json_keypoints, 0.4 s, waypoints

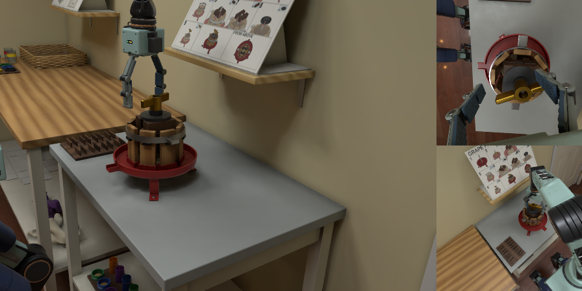R 454 -84 238, -1 0 -100, 93 38 -1, 104. Base. Camera 19 -1106 550, 51 77 -37, 84 -54 5
{"arm": {"points": [454.7, -83.7, 357.7, 396.5, -107.2, 238.1, 511.2, -60.6, 237.3]}, "base": [0.0, 0.0, 0.000]}

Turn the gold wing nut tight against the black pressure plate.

{"arm": {"points": [477.6, -99.9, 357.6, 434.7, -125.6, 237.4, 521.2, -73.6, 237.9]}, "base": [0.6, 0.6, 0.000]}
